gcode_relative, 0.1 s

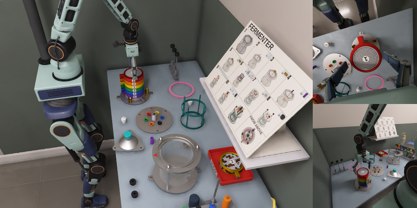R 362 63 175, 0 -1 -100, 1 100 -1, 123. Base. Camera 235 -1204 1065, 15 73 -67, 98 -20 0

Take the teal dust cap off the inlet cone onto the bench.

G91 G1 X-1.8 Y-5.6 Z4.9
